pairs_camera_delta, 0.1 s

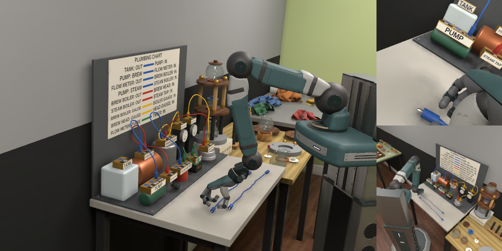R 96 315 1718, -15 99 4, -92 -16 37, 14, tips 17 27 106, 18 67 108, 6 43 74. Base. Camera 777, 6 -96 -27

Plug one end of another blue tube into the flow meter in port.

position x=-2 y=+10 z=-1 rotation rx=+0.0 ry=-0.5 rz=-0.1 grip=-1 thumb thumb_x=+0 thumb_y=+1 thumb_z=+0 index index_x=+0 index_y=+1 index_z=+0 middle middle_x=+0 middle_y=+0 middle_z=+0 | base forward=+0 left=+0 turn_left=+0.0
